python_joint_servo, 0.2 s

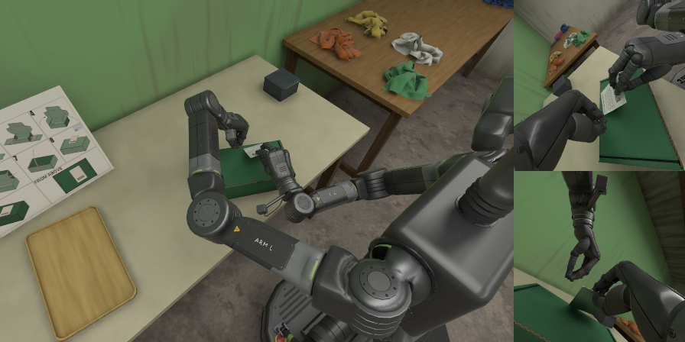R joints 38 2 -75 94 -65 -91 79, 509 37 925, 86 -22 -47, 46 -11 88, 0, tips 14 39 123, 23 50 125, 5 52 124, -10 43 55, -22 42 50. L joints 78 21 -62 58 97 -81 -59, 581 83 927, 1 0 -100, 1 100 0, 0, tips 15 -41 124, 21 -51 125, 4 -50 125, -12 -51 122, -28 -90 109. Torso joints 272. Base. Camera 76 492 1644, 42 -44 -79, -62 -77 10
right.servo_j([0.669, 0.037, -1.303, 1.649, -1.127, -1.592, 1.377])
right.gripper.move(0.000)
right.move_thumb(0.014, 0.039, 0.123)
right.move_index(0.023, 0.050, 0.125)
right.move_middle(0.005, 0.052, 0.124)
right.move_ring(-0.010, 0.043, 0.055)
right.move_little(-0.022, 0.042, 0.050)
left.servo_j([1.360, 0.373, -1.086, 1.020, 1.697, -1.409, -1.031])
left.gripper.move(0.000)
left.move_thumb(0.015, -0.041, 0.124)
left.move_index(0.021, -0.051, 0.125)
left.move_middle(0.004, -0.050, 0.125)
left.move_ring(-0.012, -0.051, 0.122)
left.move_little(-0.028, -0.090, 0.109)
torso.move(0.272)
base.move(0.000, 0.000, 0.000)

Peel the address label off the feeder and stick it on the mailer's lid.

right.servo_j([0.653, 0.033, -1.314, 1.635, -1.142, -1.596, 1.394])
right.move_thumb(0.016, 0.047, 0.120)
right.move_index(0.022, 0.045, 0.123)
right.move_middle(0.006, 0.049, 0.123)
right.move_ring(-0.010, 0.044, 0.055)
left.servo_j([1.332, 0.354, -1.095, 1.085, 1.669, -1.367, -0.963])
left.move_thumb(0.015, -0.044, 0.123)
left.move_index(0.021, -0.048, 0.124)
left.move_little(-0.027, -0.090, 0.109)
